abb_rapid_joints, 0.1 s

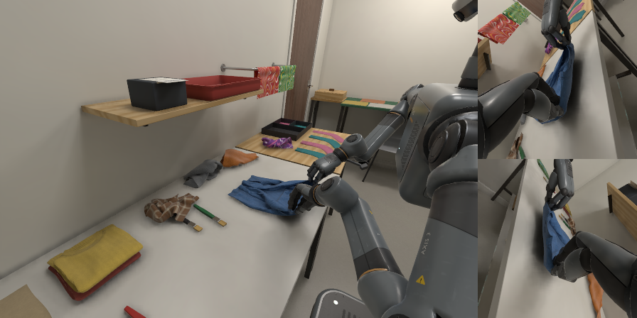R joints -6 92 -51 138 -33 -17 64, 360 -172 837, 38 -1 -93, 49 85 19, 0, tips 15 39 124, 24 50 125, 6 50 126, -13 47 121. L joints 4 58 -63 141 -10 -47 26, 363 47 836, 37 1 -93, -50 85 -19, 0, tips 15 -41 124, 24 -53 126, 6 -51 126, -13 -47 121. Torso joints 643. Base. Camera 232 672 1317, 47 -77 -43, -85 -53 2
T_ROB_R: MoveAbsJ [-6.1,92.3,-51.0,138.0,-33.0,-16.7,63.9], vmax, fine, tool0;
T_ROB_R: g_MoveTo 0.0;
T_ROB_R: Set_thumb [15.0,39.1,123.9];
T_ROB_R: Set_index [23.7,49.6,124.7];
T_ROB_R: Set_middle [5.6,50.3,125.7];
T_ROB_R: Set_ring [-12.6,47.4,120.8];
T_ROB_L: MoveAbsJ [3.8,58.3,-63.4,140.5,-10.4,-47.0,25.8], vmax, fine, tool0;
T_ROB_L: g_MoveTo 0.0;
T_ROB_L: Set_thumb [15.0,-40.7,123.8];
T_ROB_L: Set_index [24.0,-52.7,125.6];
T_ROB_L: Set_middle [5.6,-51.4,125.8];
T_ROB_L: Set_ring [-12.6,-47.4,120.5];
Set_torso [642.6];
Set_base [0.0,0.0,0.0];

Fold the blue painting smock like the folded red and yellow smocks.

T_ROB_R: MoveAbsJ [-8.9,89.3,-50.9,136.0,-36.2,-16.5,63.7], vmax, fine, tool0;
T_ROB_R: g_MoveTo 0.1;
T_ROB_R: Set_thumb [23.2,81.3,99.2];
T_ROB_R: Set_index [21.8,24.3,111.2];
T_ROB_R: Set_middle [5.6,35.4,117.4];
T_ROB_R: Set_ring [-12.1,47.0,120.7];
T_ROB_L: MoveAbsJ [1.1,57.3,-64.2,138.4,-14.1,-44.9,26.2], vmax, fine, tool0;
T_ROB_L: Set_thumb [23.4,-82.1,99.5];
T_ROB_L: Set_index [22.0,-25.2,111.7];
T_ROB_L: Set_middle [5.6,-36.4,117.5];
T_ROB_L: Set_ring [-12.1,-47.4,120.5];
